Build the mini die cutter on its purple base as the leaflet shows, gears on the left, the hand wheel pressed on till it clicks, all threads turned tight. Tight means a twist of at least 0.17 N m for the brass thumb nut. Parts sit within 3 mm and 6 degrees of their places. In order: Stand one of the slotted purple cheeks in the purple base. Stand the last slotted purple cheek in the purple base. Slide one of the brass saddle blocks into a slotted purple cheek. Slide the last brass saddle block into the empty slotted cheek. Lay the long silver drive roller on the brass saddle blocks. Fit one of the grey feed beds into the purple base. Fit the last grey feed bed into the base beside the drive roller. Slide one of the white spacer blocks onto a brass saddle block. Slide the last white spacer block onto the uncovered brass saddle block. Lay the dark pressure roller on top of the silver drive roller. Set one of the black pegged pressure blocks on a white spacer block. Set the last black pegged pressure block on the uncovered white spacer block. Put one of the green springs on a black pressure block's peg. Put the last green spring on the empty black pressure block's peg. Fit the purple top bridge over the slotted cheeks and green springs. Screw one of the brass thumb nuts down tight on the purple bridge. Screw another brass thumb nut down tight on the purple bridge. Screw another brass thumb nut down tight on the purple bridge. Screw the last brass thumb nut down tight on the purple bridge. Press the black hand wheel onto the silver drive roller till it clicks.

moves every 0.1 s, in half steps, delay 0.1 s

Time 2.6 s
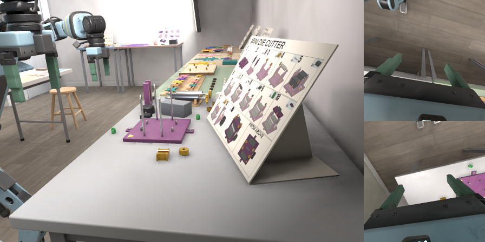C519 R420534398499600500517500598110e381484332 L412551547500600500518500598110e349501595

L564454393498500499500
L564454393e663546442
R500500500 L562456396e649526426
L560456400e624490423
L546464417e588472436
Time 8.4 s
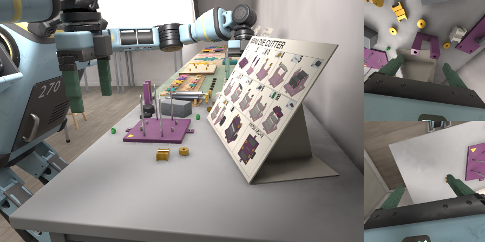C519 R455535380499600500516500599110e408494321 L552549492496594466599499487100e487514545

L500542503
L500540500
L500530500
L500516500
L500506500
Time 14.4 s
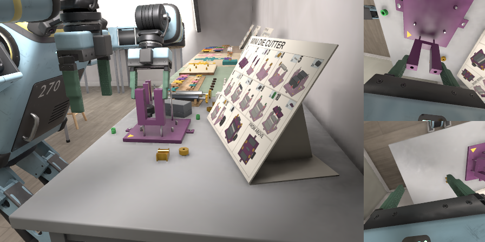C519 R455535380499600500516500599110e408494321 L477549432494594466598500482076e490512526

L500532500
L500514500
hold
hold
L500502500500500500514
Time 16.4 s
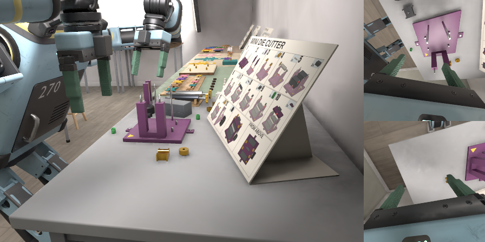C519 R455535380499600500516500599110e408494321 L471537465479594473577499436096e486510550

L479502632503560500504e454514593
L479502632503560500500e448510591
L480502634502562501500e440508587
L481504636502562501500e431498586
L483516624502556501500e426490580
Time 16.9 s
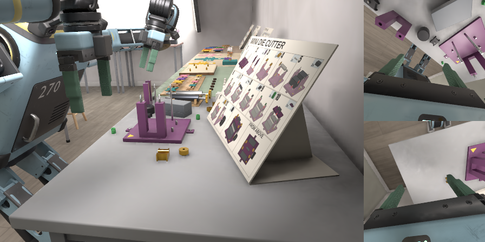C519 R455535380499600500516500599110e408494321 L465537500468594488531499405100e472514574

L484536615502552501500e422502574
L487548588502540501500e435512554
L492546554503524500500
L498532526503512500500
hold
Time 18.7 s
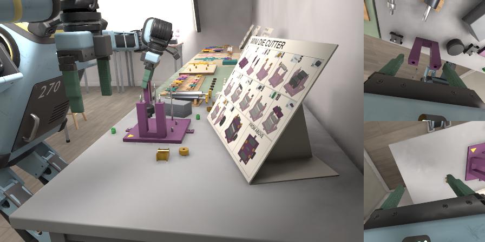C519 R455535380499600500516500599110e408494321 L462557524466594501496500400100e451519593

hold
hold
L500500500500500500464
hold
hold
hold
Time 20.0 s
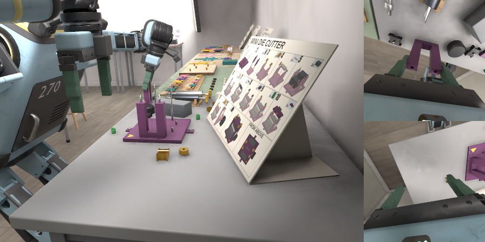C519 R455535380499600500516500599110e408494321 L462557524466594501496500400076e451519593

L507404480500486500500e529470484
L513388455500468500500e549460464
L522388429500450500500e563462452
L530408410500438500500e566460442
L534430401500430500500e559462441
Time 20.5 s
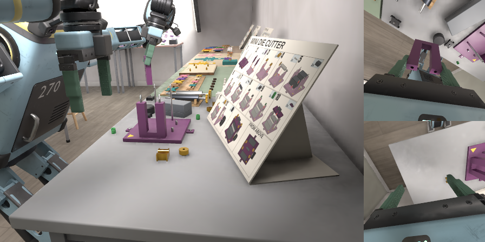C519 R455536380499600500516500599110e408494321 L466531512468594491525500403076e461511586

L536458397500426500500e548466446
L537484396499424502500e540474450
L539496394497422500500
L539500397498424499500
L538500401500428500500
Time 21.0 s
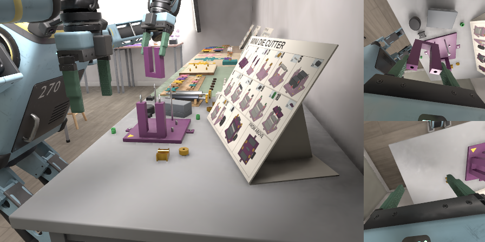C519 R455535380499600500516500599110e408494321 L475524485480594472581500441076e474503571

L534500411500434500500
L525502436498452499500
L517502460498470499500
L510500483498484499500
hold
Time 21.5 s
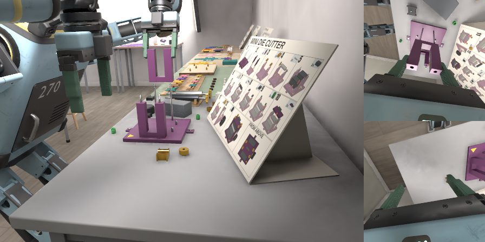C519 R455535380499600500516500599110e408494321 L482524467494594466598500482076e481499558

hold
hold
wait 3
L499508502
L499516502502502501500
L500516500
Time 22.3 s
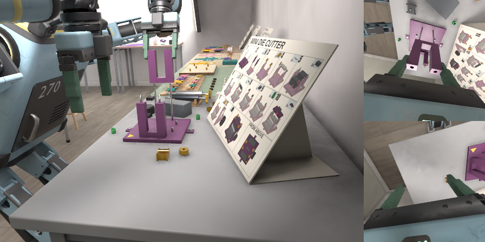C519 R455535380499600500516500599110e408494321 L482525467495594466599500483076e481499558

L500512500
L500508500
hold
hold
hold
L500516500e498502506
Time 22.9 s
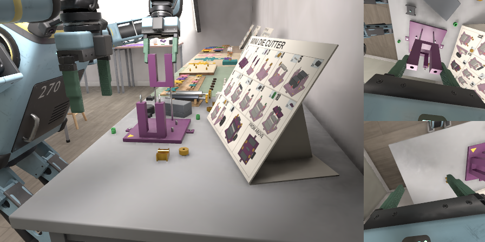C519 R455535380499600500516500599110e408494321 L482528467494594467598500482076e482500558

L500534500e498512506
L500552500e498522509
L499562502
L499564502
L500566500
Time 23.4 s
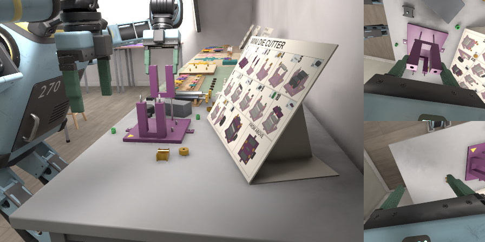C519 R455535380499600500516500599110e408494321 L483538467494594467598500482076e481505560

L500566500
L498562499
L499546502
L499530502
L498514499
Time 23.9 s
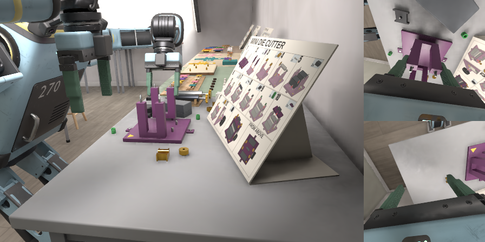C519 R455535380499600500516500599110e408494321 L483555467494594467598500482076e481514561

hold
hold
hold
R503504502500506503488 L500502500500500500514
R510508507502516507475 L500500500
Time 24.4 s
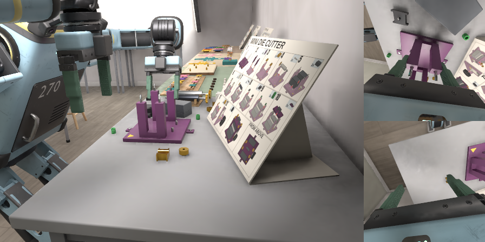C519 R455535380499600500517500599110e408494321 L483556467494594467598500482076e481515561

R520506517505534514500 L500484500
R529502524507550520482 L502460501e501472498
R536500532511562523500 L502426504
R540500537515568524488e540492520 L499404514503500500500
R543498539519570522500e531496515 L495414544511500498500
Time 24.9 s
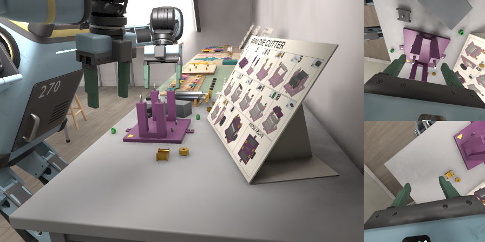C519 R462536386485598510555500583066e417492324 L483545467494594467598500482090e481510561

R546498539522572521488e522498511 L494440578518500499500
R547504540524572518500 L492470611525500496500
R549514541526570512500 L492492631528500496500
R552538541528570509500 L490500637529500494500
R551562538528568506500 L492502628529500494500e443496567
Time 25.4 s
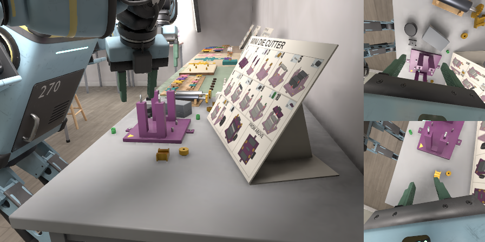C519 R475538397486590541595501532048e422493327 L481534493498599485598500483090e473501572

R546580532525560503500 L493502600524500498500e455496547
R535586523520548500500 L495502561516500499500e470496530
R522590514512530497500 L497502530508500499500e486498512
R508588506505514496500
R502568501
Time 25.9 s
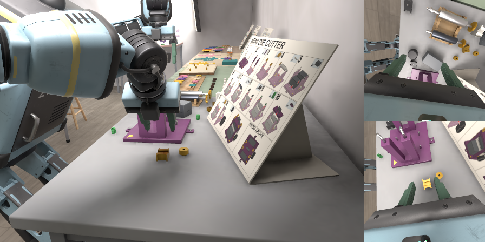C519 R484560404506581558599501489048e421504324 L479534512500600500598500483090e463501584

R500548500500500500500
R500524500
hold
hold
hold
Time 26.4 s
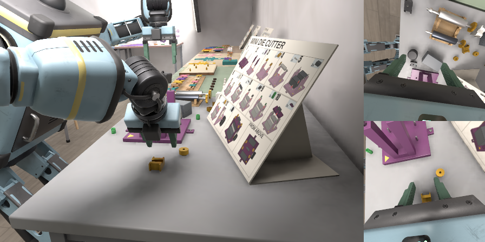C519 R484569404506581558599501488048e422509324 L479534512500600500598500483090e463501584

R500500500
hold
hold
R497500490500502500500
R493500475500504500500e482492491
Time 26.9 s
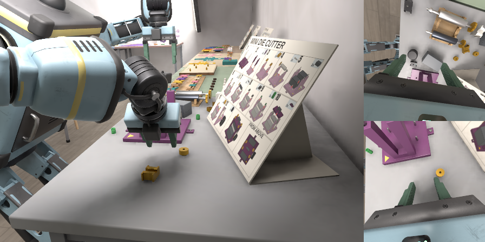C519 R484569404506581558599501488048e422508324 L479534512500600500598500483090e463501584

R488500456500506500500
R485498444500508500500
R487498450501508498500
R491502466
R495502484
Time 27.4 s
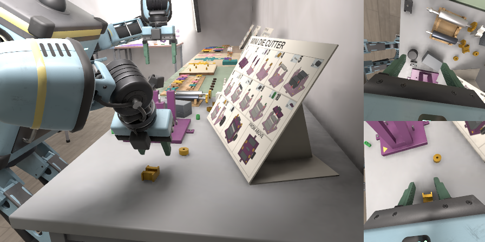C519 R481569393510581558598500482048e412509320 L479534512500600500598500483090e463501584

hold
R500500500
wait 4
R496500482500506500500
R492498464497510500500
R489498454497512500500
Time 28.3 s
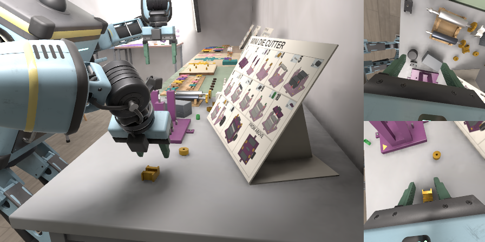C519 R481569390511581558598500481048e409509319 L479534512500600500598500483090e463501584

R491500458500510500500
R495502474500506500500
hold
hold
R500500500
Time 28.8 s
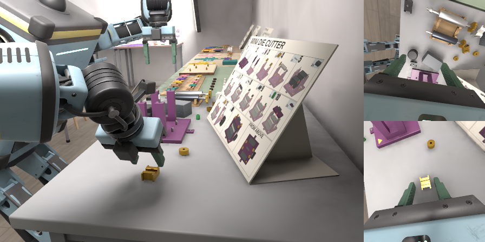C519 R479569382515581556596500474048e402510317 L479534512500600500598500483090e463501584

hold
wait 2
R500512500
R500524500502498501500
R500534500
R500536500
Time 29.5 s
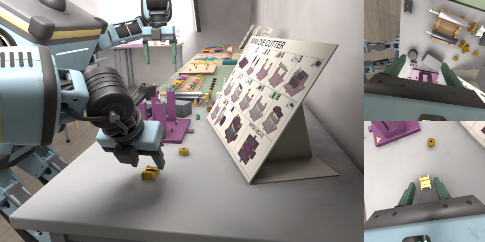C519 R479571382514581557597501474048e403511317 L479534512500600500598500483090e463501584

R499524502
hold
Re500492500
R500500500500500500467
hold
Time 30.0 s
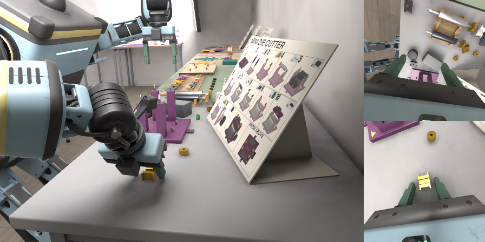C519 R479576382514581557597501475048e404512318 L479534512500600500598500483090e463501584

hold
hold
hold
hold
R500486500
R500466500
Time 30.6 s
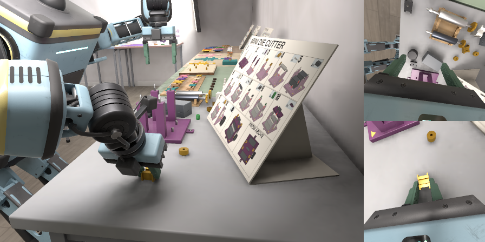C519 R479576382514581557597501475027e404511318 L479534512500600500598500483090e463501584

R501432506500496500500
R499406514500488500500
R498388536500470500500
R497386555500452500500e557456520
R496392572500438500500
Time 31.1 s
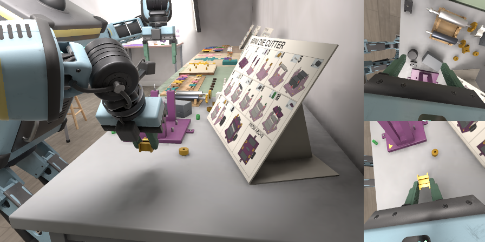C519 R478557385508581558599501485027e405507318 L479534512500600500598500483090e463501584

R496408582502430501500
R495440584502428501500
R495466584503426500500
R495488581502426501500e601486572
R496498579500426500500e598484586
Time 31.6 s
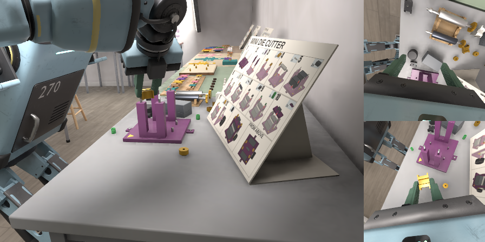C519 R477537406472581552589501547027e431497331 L479534512500600500598500483090e463501584

R497500578501428498500
R498502576500428500500
R501502573501432498500
R501512566500438500500
R500522547500454500500
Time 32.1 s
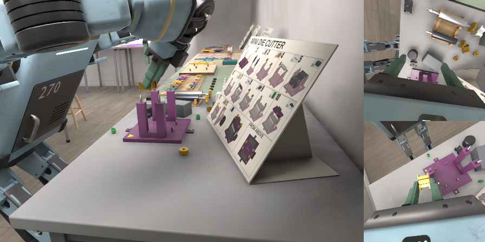C519 R477537426446581524540500592027e455496356 L479534512500600500598500483090e463501584

R501528528500472500500e522510544
R499520512e510504520
R500506503500496500500
hold
R500498500
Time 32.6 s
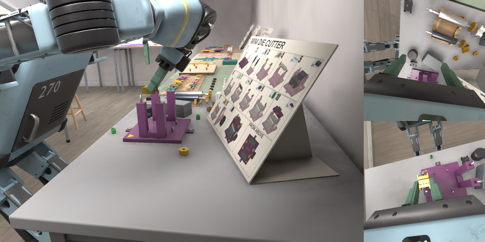C519 R477542434441580510516500599027e461498368 L479534512500600500598500483090e463501584

hold
hold
hold
R498504496508502503500
R496510495516502505500
R498516493518502506500
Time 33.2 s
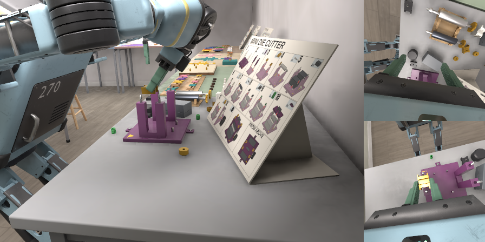C519 R477542433441580512517498599027e461498367 L479534512500600500598500483090e463501584

R498520496515502506500
R498522499509502504500
R498520499506500502500
R498514499
R500510500500500500500
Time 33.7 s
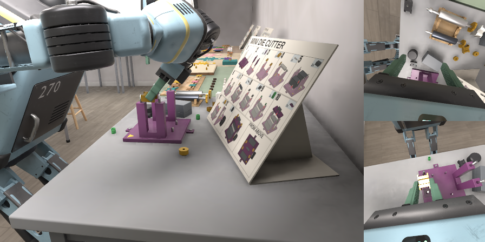C519 R476547432438575521518487597027e460505362 L479534512500600500598500483090e463501584

R503506502
R505502504
R505502504
R506502502
R505504504496500499500
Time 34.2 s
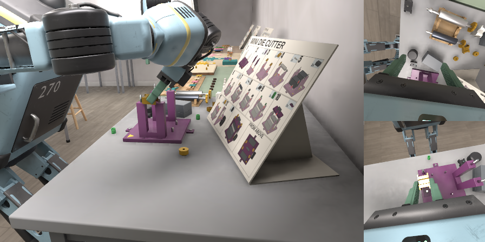C519 R477548433438575522518487597027e460506363 L479534512500600500598500483090e463501584

R503506502491500496500
R502508501488500493500
R500512500485500494500
R498514499485500494500
R498516499486500495500
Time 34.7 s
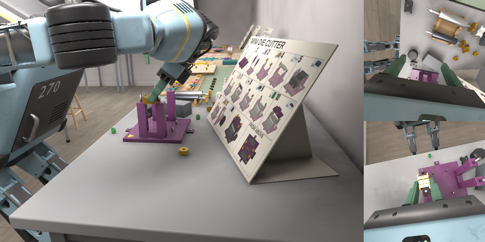C519 R477548433440578515518494598027e461504365 L479534512500600500598500483090e463501584

Re502492507
hold
hold
hold
R500510497
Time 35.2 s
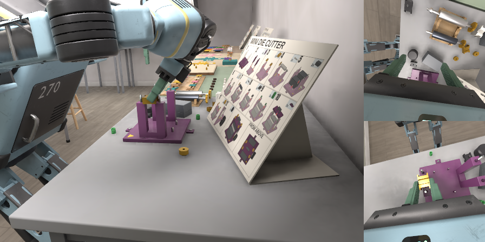C519 R477548433442580512517498598027e461501366 L479534512500600500598500483090e463501584

R500506497
R500504497
R501504498
hold
R502504501
hold
